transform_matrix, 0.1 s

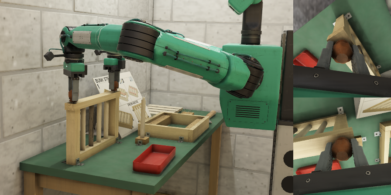R 609 -43 246, 0 0 -100, -15 -99 0, 34. L 649 284 246, 0 0 -100, 63 -78 0, 33. Camera 69 1591 475, 23 -96 -16, -97 -24 3
right matrix: 0.988 -0.153 -0.001 0.609 -0.153 -0.988 -0.002 -0.043 -0.001 0.002 -1.000 0.246; gripper: 0.034
left matrix: 0.778 0.629 0.001 0.649 0.629 -0.778 0.000 0.284 0.001 0.000 -1.000 0.246; gripper: 0.033

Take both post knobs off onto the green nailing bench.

right matrix: 0.927 0.374 -0.002 0.607 0.374 -0.927 -0.003 -0.043 -0.003 0.002 -1.000 0.250; gripper: 0.024
left matrix: 0.375 0.927 0.004 0.648 0.927 -0.374 -0.002 0.284 0.000 0.005 -1.000 0.250; gripper: 0.024
